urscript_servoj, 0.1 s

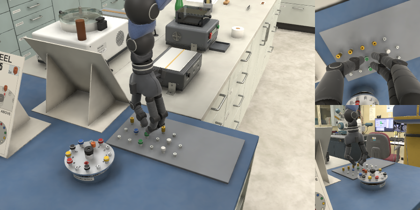R joints 96 21 -127 90 -54 11 8, 778 -96 59, -9 5 -100, -87 48 10, 15, tips 0 -19 176, 15 19 178, -15 18 178. Torso joints 875. Base. Camera 490 667 659, 27 -79 -55, -95 -32 0
servoj([1.6821, 0.3668, -2.2176, 1.5794, -0.9504, 0.1905, 0.1466])
rq_move(229)
set_thumb([0.000, -0.019, 0.176])
set_index([0.015, 0.019, 0.178])
set_middle([-0.015, 0.018, 0.178])
set_torso([0.875])
set_base([0.000, 0.000, 0.0000])

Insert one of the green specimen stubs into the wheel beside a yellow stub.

servoj([1.6685, 0.3660, -2.2210, 1.5682, -0.9437, 0.1847, 0.1387])
set_base([0.000, 0.000, 0.0001])
